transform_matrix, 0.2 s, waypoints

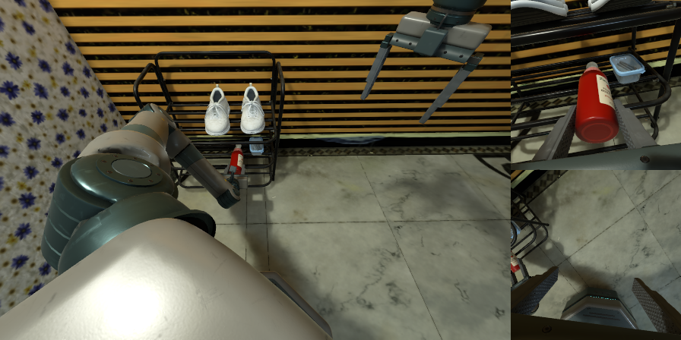R 639 107 767, 0 0 -100, 0 -100 0, 128. L 479 544 298, 66 61 -44, 68 -73 0, 60. Camera 108 55 1038, 45 43 -78, 70 -72 0
right matrix: 1.000 0.001 -0.002 0.639 0.001 -1.000 -0.002 0.107 -0.002 0.002 -1.000 0.767; gripper: 0.128
left matrix: 0.322 0.679 0.660 0.479 0.298 -0.734 0.610 0.544 0.899 0.000 -0.438 0.298; gripper: 0.060

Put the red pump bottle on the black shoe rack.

right matrix: 1.000 0.001 -0.001 0.639 0.001 -1.000 -0.001 0.107 -0.001 0.001 -1.000 0.767
left matrix: 0.311 0.701 0.642 0.504 0.305 -0.713 0.631 0.613 0.900 0.000 -0.435 0.294; gripper: 0.057
